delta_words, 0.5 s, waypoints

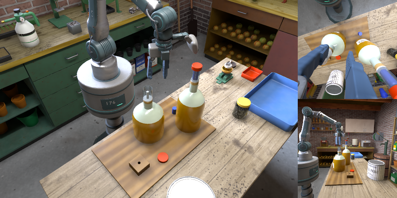R 54 589 769, 2 100 -5, 99 -1 15, 51. Camera 1813, -1 69 72, 100 2 0

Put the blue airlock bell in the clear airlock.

R right 74 down 172 away 77 tipnear 5 ccw 23 tipright 1
